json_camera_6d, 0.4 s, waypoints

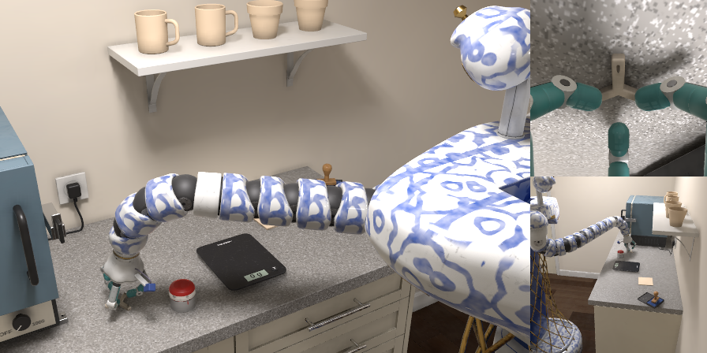R -350 290 1457, -24 77 59, -92 2 -39, 30, tips 0 -23 133, 20 11 133, -20 12 133. Camera 933, 0 -90 -45
{"arm": {"position": [-0.350, 0.290, 1.457], "rotation": [0.317, 0.636, -0.703, -0.918, 0.021, -0.395], "gripper": 0.030, "thumb": [0.000, -0.023, 0.133], "index": [0.020, 0.011, 0.133], "middle": [-0.020, 0.012, 0.133]}}

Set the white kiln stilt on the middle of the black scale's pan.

{"arm": {"position": [-0.354, 0.296, 1.463], "rotation": [0.323, 0.624, -0.712, -0.919, 0.027, -0.393], "gripper": 0.030, "thumb": [0.000, -0.023, 0.133], "index": [0.020, 0.011, 0.133], "middle": [-0.020, 0.012, 0.133]}}
